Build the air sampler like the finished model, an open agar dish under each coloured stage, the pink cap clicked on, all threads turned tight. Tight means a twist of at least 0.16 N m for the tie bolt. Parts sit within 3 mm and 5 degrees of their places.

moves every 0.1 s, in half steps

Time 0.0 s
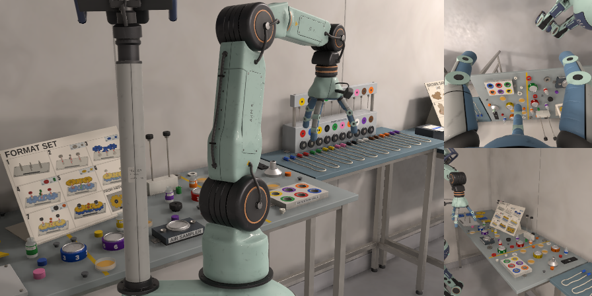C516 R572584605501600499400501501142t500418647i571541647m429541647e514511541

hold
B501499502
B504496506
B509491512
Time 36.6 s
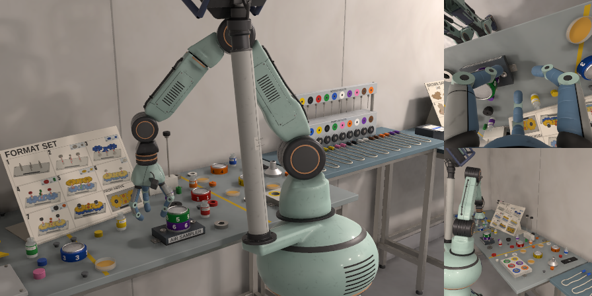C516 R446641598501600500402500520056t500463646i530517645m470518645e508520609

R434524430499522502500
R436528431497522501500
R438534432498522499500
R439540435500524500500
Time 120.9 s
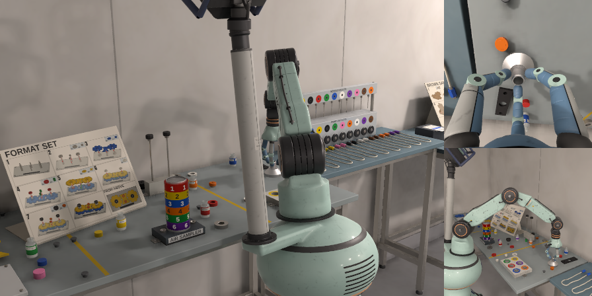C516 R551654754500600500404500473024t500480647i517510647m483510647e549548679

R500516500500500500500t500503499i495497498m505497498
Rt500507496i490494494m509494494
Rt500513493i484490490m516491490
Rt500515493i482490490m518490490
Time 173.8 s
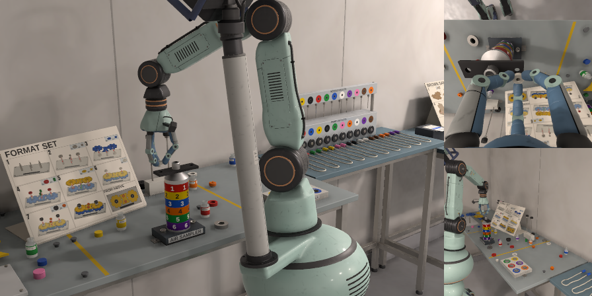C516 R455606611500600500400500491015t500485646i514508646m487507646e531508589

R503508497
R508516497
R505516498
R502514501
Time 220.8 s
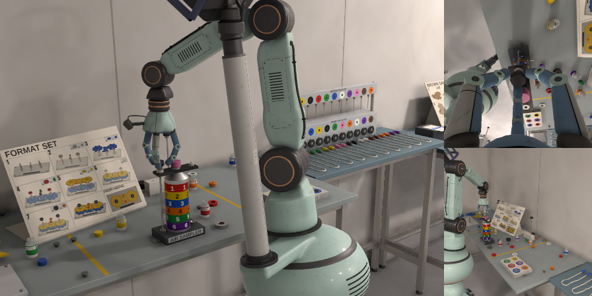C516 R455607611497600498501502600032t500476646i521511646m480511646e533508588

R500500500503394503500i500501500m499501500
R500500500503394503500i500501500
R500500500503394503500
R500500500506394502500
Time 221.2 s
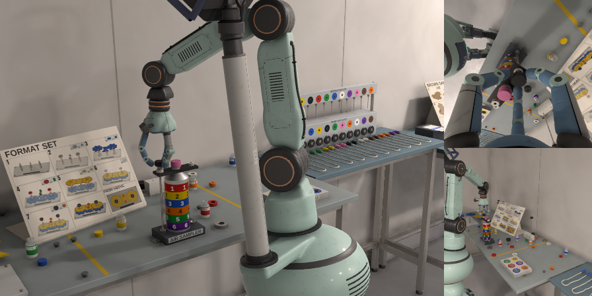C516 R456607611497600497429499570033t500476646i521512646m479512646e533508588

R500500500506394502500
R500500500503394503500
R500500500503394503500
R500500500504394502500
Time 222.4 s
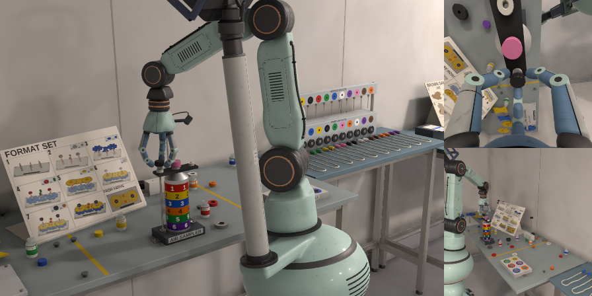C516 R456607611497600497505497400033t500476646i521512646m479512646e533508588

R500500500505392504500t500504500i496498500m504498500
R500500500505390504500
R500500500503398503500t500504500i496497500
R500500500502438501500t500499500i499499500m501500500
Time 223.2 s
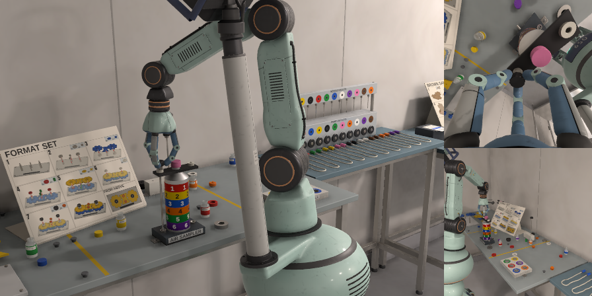C516 R455607611497600498574501433022t500480646i515509646m483510646e533508588

R500498500498544499500i489494494
R500498500496584498500m512492494
R502498501497602497500t500510496
R502498501495606496500t500511495i487492492m514491492
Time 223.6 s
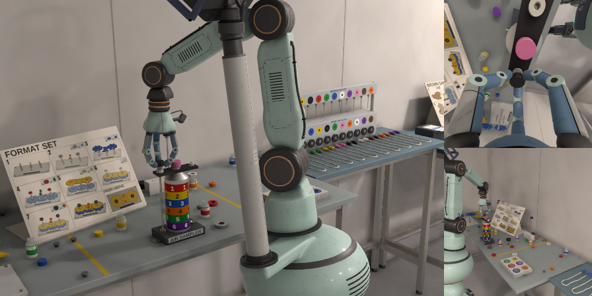C516 R455607611497600498522499402022t500481646i515509646m483510646e533508588

R500498500495608496500t500513494i485491491m516489490
R500498500497606497500
R502498501497604497500
R502498501496606498500
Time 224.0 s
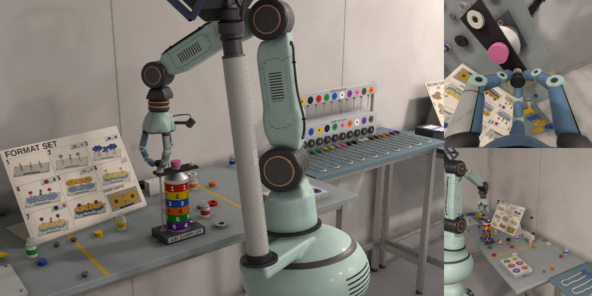C516 R455607611497600498445497416022t500481645i515509645m483510646e533508588

R501498503496608498500
R501498503494606498500
R501498503495608496500
R502498501495606496500
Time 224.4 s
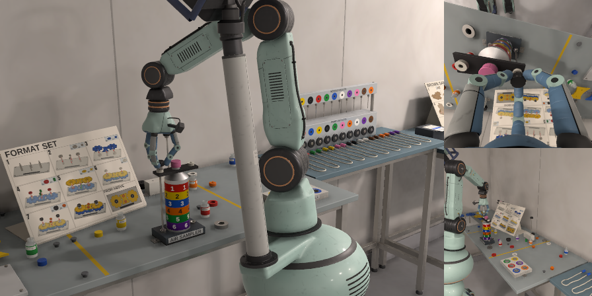C516 R455607611497600498402497482022t500482645i516509646m484511645e532508588

R502498501496606498500
R504498502496606498500
R504498502495606496500i483491490m514488491
R504498502495606496500
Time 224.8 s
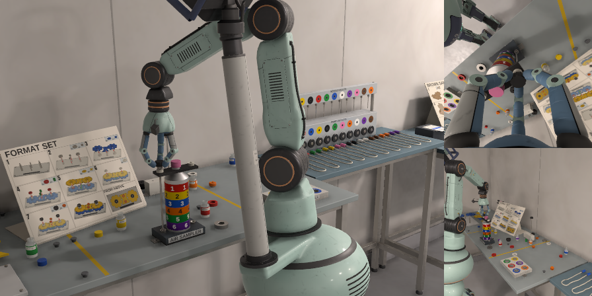C516 R455607611497600498418499558021t500482645i516509646m485511645e532508588

R504498502496606498500
R504498502496608498500
R504498502494606498500
R504498502495606496500i482491490m513488492
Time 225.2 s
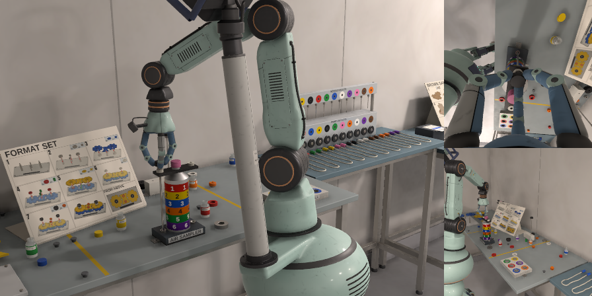C516 R455607611497600498485502599021t500481646i516509646m485510645e533508588

R504498502495606496500
R503498499497606497500
R503498499497608497500
R503498499496606498500
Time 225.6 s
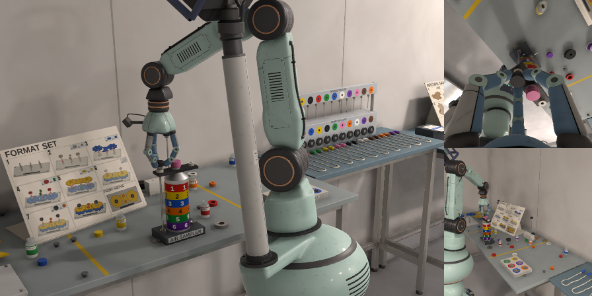C516 R455607611497600498560503580021t500481646i516508646m484509645e532508588

R503498499496608498500
R503498499495608496500
R503498499495606496500
R503498499496600498500t500510495i487494493m510492494
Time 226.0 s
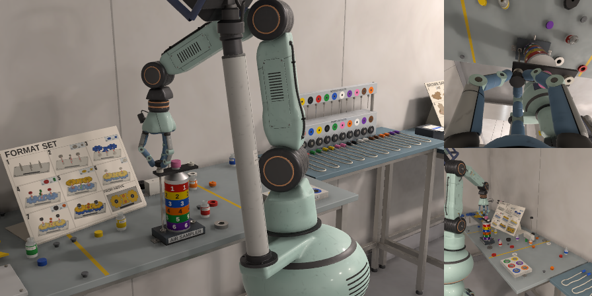C516 R455607611497600498599503512021t500480646i515508645m483509645e532508588

R503498499498562499500t500504498i496498498m504497498
R501498498498524499500t500499500i501500500m500501500
Rt500498500i503502500m498502500
R500500500500490500500t500498500
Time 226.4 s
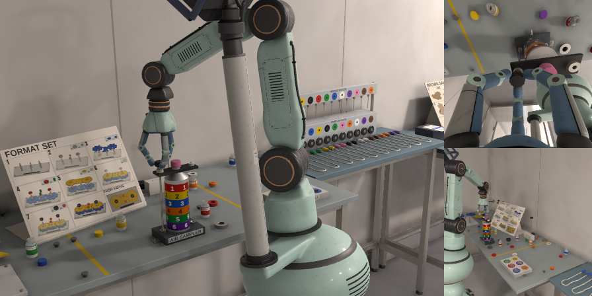C516 R455607611497600497600503493026t500478646i518509646m482510645e533508588

R500500500502452501500
R500500500504416502500
R500500500505398504500i502501501
R500500500503394503500t500499500i502502501m499501501
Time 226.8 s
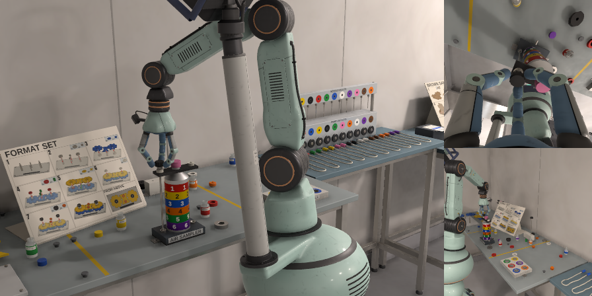C516 R455607611497600498584504554029t500477646i519510646m481511645e533508588

R500500500503394503500m498501501
R500500500503396503500
R500500500505394504500i501501500
R500500500505394504500
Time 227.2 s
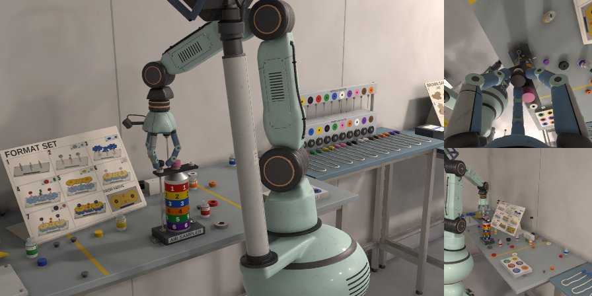C516 R455607611496600498520503598032t500476646i520512646m480512646e533508588

R500500500504394502500m499501500
R500500500504394502500
R500500500503392503500
R500500500503396503500
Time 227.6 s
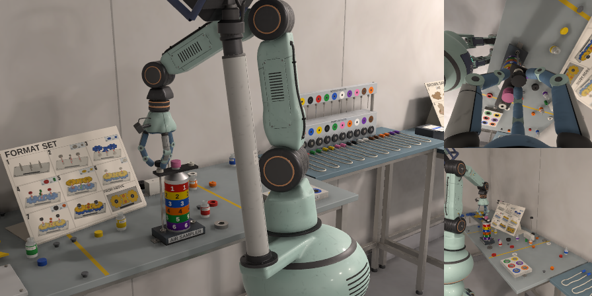C516 R455607611497600497443500582033t500476646i521512646m479512646e533508588

R500500500504394502500
R500500500506394502500
R500500500505394504500
R500500500503394503500
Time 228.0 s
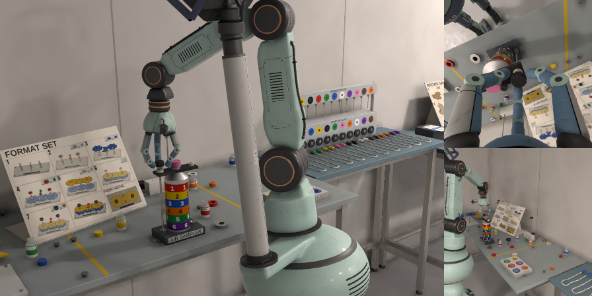C516 R455607611496600498402497517033t500476646i521512646m479512646e533508588

R500500500504394502500
R500500500504394502500
R500500500503396503500
R500500500503394503500
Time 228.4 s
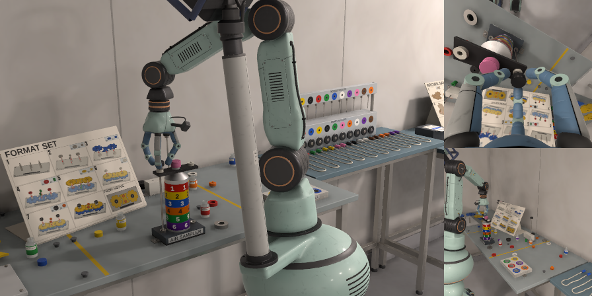C516 R455607611497600497419496442033t500476646i521512646m479512646e533508588

R500500500505392504500
R500500500505392504500
R500500500504394502500
R500500500504396502500
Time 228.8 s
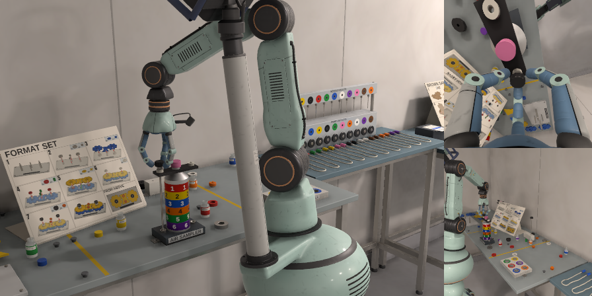C516 R456607611497600498486497401033t500476646i521512646m479512646e533508588

R500500500503396503500
R500500500505394504500t500504500i496498500m504498500
R500500500505392504500
R500500500503398503500t500504500i496498500
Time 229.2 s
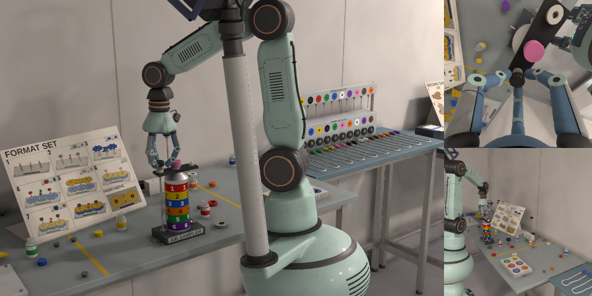C516 R455607611497600498562500421027t500479646i518511646m482511646e533508588

R500500500502436501500t500499500i500499500m500499500
Rt500505498i494496497m507496497
Rt500511495i487492493m514492493
Rt500515493i483490490m518490490
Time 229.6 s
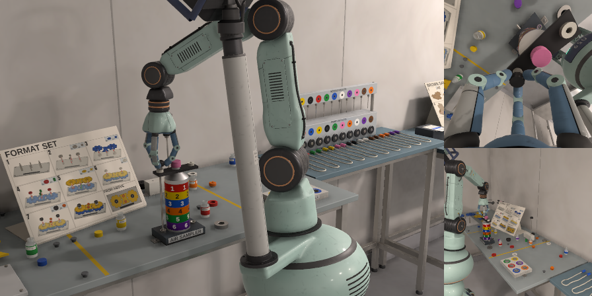C516 R455607611497600498576501435023t500480646i516509645m483510646e532508588

R500498500500508500500
R500498500498544499500m516491491
R500498500498584499500i485492492
R502498501497602497500t500509496i490495495m509492495
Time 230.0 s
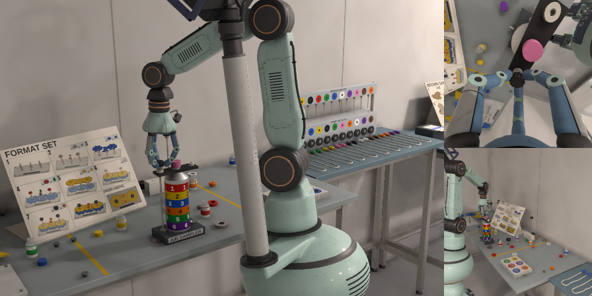C516 R455607611496600498542500409022t500480646i516508645m484511646e533508588

R502498501495606496500t500510496i488494494m511491494
R499498502495608496500t500512495i487493493m513490492
R501498503497606497500t500513494i485492491m516488490
R502498501497606497500
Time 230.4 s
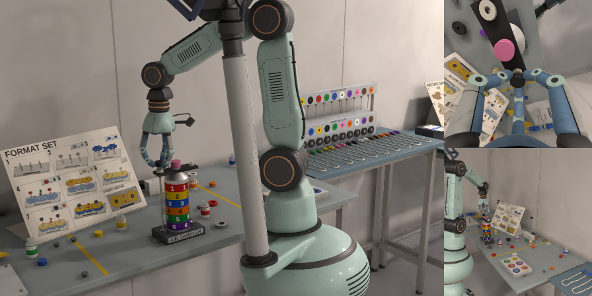C516 R455607611497600498463497407022t500481645i515509645m484511646e532508588

R502498501496606498500i485491491
R501498503496606498500
R501498503495606496500
R501498503495606496500
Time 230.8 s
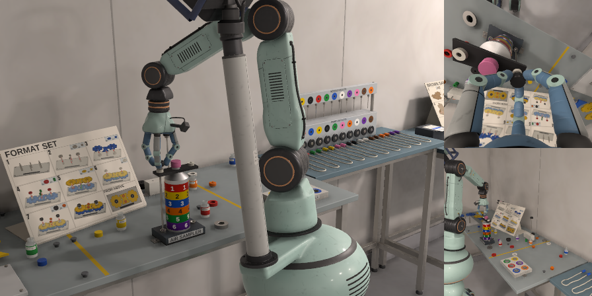C516 R455607611497600498408496462022t500482645i516509645m485512645e532508588

R501498503497608497500i484491491m514486491
R504498502496606498500
R504498502494606498500
R504498502495606496500
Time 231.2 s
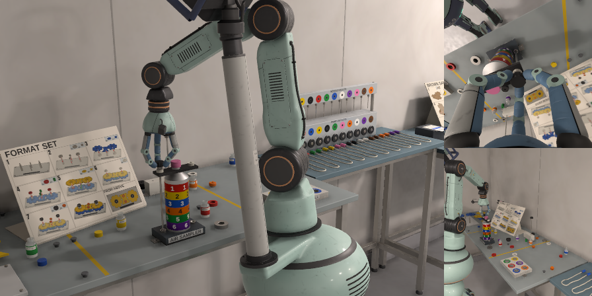C516 R455607611497600498408498540022t500481645i517509646m485512645e533508588

R504498502495608496500i482492490m513485491
R504498502496606498500
R504498502496606498500
R504498500495606496500
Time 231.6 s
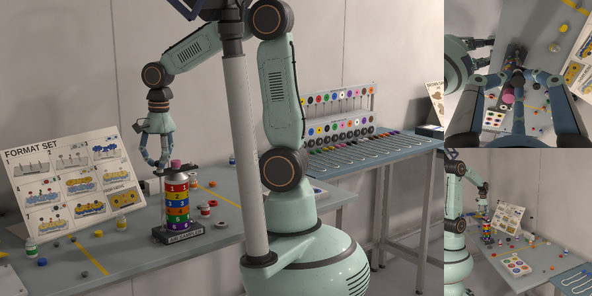C516 R455607611497600498465501594022t500481646i516509646m485511645e532508588

R504498500495606496500
R504498500496606498500
R504498500496606498500m511486492
R503498499495606496500
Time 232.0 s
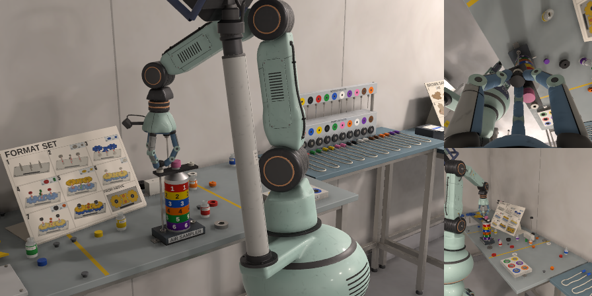C516 R455607611497600498544503590022t500480646i516509645m485510645e533508588

R503498499495608496500
R503498499496606498500
R503498497496604498500i484493492
R501498498495606496500
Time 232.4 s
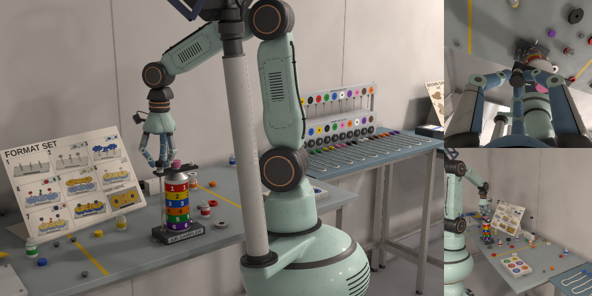C516 R455607611497600498595504532022t500480646i515509645m484509645e533508588

R501498498495600496500t500511495i488495494m510491494
R501498498498564499500t500504498i496498498m503497498
R501498498500524500500t500499500i501500500m500501500
Rt500497500i503501500m498501500
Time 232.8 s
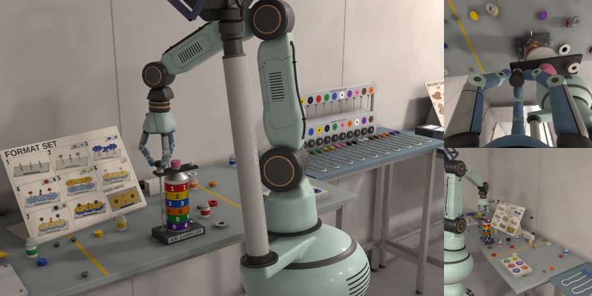C516 R456607611497600498600503493025t500478646i516509645m483511646e533508588

R500500500500492500500
R500500500502454501500
R500500500504414502500
R500500500503396503500i502501500m499500500
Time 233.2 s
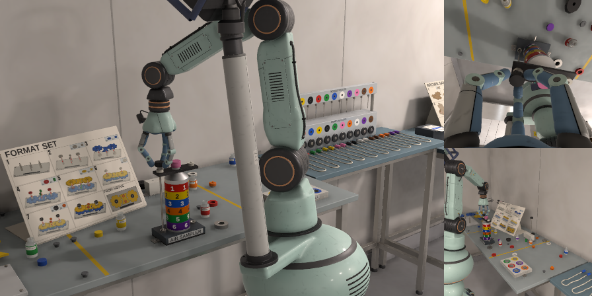C516 R456607611497600498593504536028t500476646i518510645m482511646e532508588

R500500500503394503500i503502501m498501500
R500500500503394503500m498501501
R500500500503394503500t500499500i502501501
R500500500503394503500
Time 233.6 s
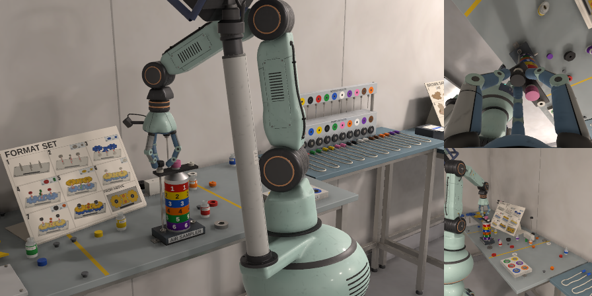C516 R456607611497600497539504592032t500476646i520512646m479512646e533508588

R500500500505394504500m499500500
R500500500505394504500
R500500500504394502500
R500500500504394502500
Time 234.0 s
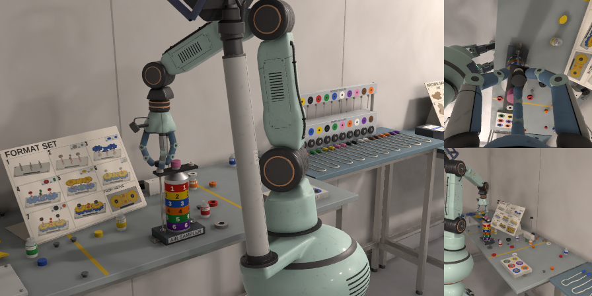C516 R456607611497600498461501592032t500476646i520512646m479512646e533508588

R500500500503394503500
R500500500503394503500
R500500500505394504500
R500500500506394502500
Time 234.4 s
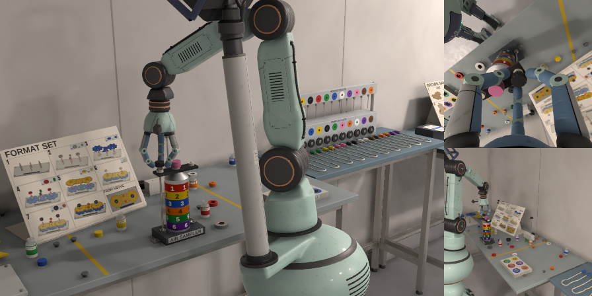C516 R456607611496600498407497536033t500476646i520512646m479512646e533508588

R500500500504394502500
R500500500503394503500
R500500500503394503500
R500500500506394502500
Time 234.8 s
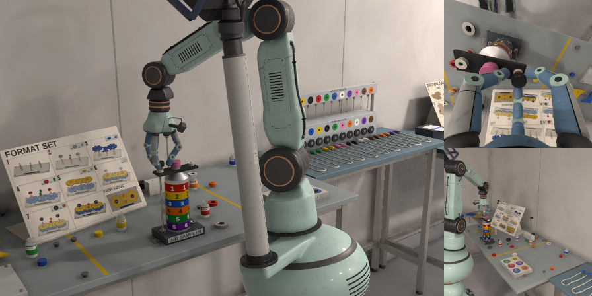C516 R456607611497600498409496458033t500476646i520512646m479512646e533508588

R500500500506396502500
R500500500503394503500
R500500500503394503500
R500500500503394503500
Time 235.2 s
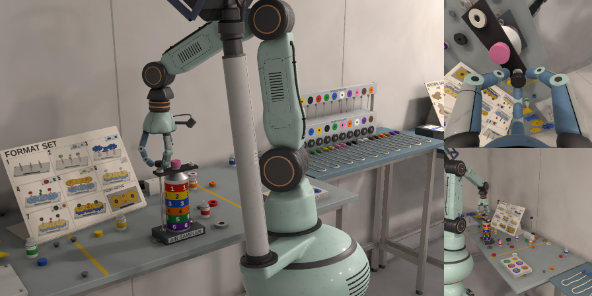C516 R456607611497600498466496406033t500476646i521512646m479512646e533508588

R500500500506392502500
R500500500506394502500
R500500500503394503500t500504500i497498500m504498500
R500500500503394503500
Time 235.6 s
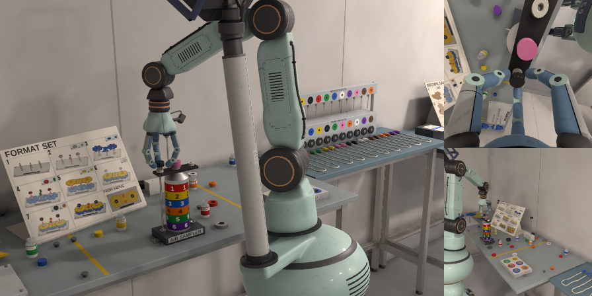C516 R456607611497600497545499410029t500477646i519511646m480511646e532508588

R500500500503398503500t500504500i496498500
R500500500504434502500i499500500m501500500
R500500500502476501500t500505498i494497497m507496497
Rt500510496i488493494m513493493
